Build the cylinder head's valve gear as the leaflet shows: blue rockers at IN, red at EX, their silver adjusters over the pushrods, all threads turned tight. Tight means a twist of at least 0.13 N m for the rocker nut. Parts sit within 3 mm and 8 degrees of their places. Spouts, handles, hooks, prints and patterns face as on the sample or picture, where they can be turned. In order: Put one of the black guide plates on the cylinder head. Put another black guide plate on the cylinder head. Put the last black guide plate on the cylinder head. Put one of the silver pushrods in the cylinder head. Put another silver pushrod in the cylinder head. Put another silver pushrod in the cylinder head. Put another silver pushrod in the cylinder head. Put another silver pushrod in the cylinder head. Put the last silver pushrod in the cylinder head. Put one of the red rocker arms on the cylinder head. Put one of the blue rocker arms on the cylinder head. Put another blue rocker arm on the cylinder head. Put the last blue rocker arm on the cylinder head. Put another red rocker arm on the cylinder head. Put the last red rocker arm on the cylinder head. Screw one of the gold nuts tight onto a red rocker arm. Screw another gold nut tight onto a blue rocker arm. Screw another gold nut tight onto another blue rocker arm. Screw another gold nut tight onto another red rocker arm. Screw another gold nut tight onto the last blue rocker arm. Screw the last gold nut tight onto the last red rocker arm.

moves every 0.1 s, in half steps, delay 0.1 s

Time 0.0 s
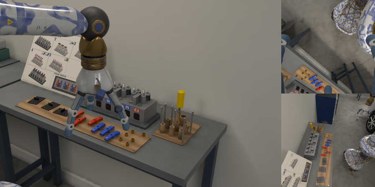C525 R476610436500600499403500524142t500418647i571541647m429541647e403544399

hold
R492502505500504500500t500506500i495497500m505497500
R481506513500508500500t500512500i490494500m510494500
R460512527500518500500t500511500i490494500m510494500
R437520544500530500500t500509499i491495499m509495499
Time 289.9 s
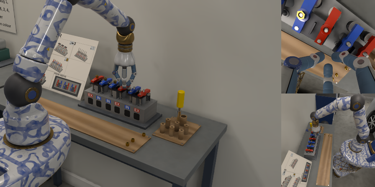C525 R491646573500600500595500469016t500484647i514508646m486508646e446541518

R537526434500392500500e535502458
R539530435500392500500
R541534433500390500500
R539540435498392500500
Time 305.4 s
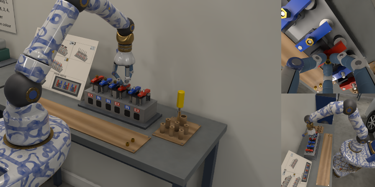C525 R488649590500600499592500461007t500488646i510506646m489505646e446548532

R500498500500610498500i489492493m512494493
R500498500500610500500
R500498500500610500500
R500498500500612500500
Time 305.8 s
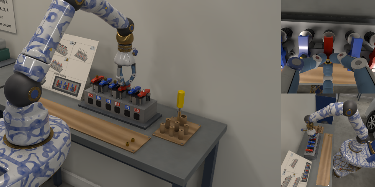C525 R488649589500600499532499405007t500488646i510506646m489506646e442548534

R500498500500610500500
R500498500500594500500
R500498500500574498500
R500498500498542500500
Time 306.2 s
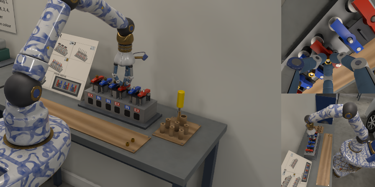C525 R488649589500600500457500410007t500488646i510506646m490506646e438549537

hold
hold
R500498500500496498500t500507497i492494495m509495495
R500498500500490498500t500502499i497498499m503498499
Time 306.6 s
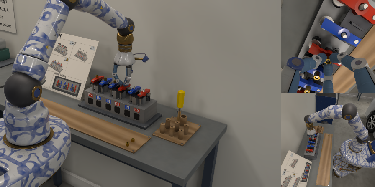C525 R488649589500600499447499415007t500488646i510506646m490506646e437549538

R500498500500466500500t500499500i501500500m499500500
R500500500500436502500t500499500i501500500m499501500
R500500500500410500500t500498500i502500500m499502500
R500500500500394500500m499502500
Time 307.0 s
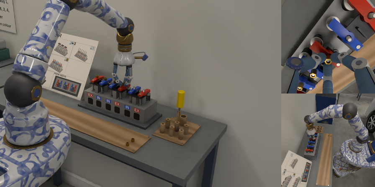C525 R488649590500600499480499402011t500487646i511507646m488506646e440549536

R498500500500388500500t500498499i501500499e527496480
R500500500500386502500i501500499
R500498500500388502500
R500500500502386500500t500499501
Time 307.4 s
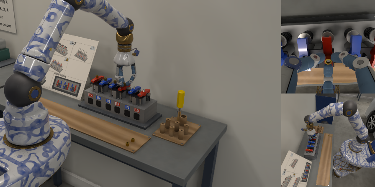C525 R488649590500600499561499421014t500485645i513508646m487508646e445548532

R500500498502388500500i501501501m499500500
R500498498500386500500t500499501i501501501
R500500500500386500500m499501500
R500500500500388502500i501500500
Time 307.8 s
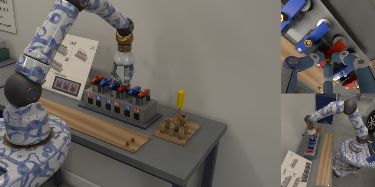C525 R488649590500600499600500497016t500484646i514508646m486508646e449548529

R500500500500388502500i501500500
R500500500500386500500
R500500500500386500500e527508482
R500500500500388500500t500499500
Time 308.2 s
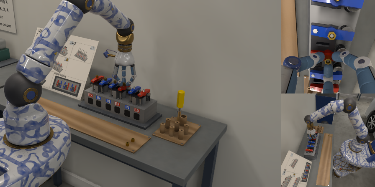C525 R488649590500600499567500574017t500484646i515508646m486509646e455549525

R502498500500388500500
R500498500500386500500
R500500500500386500500
R500500500500388500500
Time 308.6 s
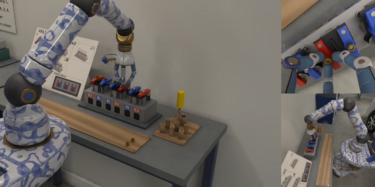C525 R488649590500600500486500599018t500483646i515508646m486509646e460551522

R500500500500388500500e529514484
R500500500500386500500
R500500498500388500500
R500500500500388500500
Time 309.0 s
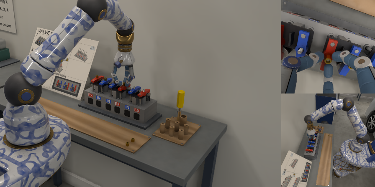C525 R488649590500600500415500553018t500483646i515508646m486509646e466554519

R500500500500402500500
R500500500500424500500
R500500500500458500500
R500500500500486500500
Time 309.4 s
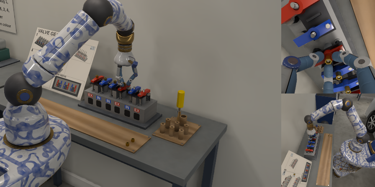C525 R488649590500600500401500490018t500483646i515508646m486509646e469557517

hold
hold
R500500500500502500500t500502500i498499500m501499500
R500500500500508500500t500505500i496498500m503498500
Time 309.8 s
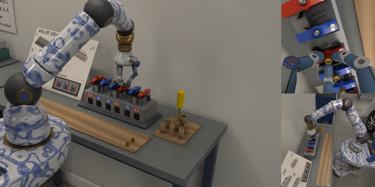C525 R488649590500600499401500487017t500483646i514508646m486509646e469557517

R500500500500534500500e498498502
R500500498500562500500t500505500i496498500m503498500
R500500498500590500500t500505500i499500500m504498500
R498500500500606500500t500501499i498499499m502499499
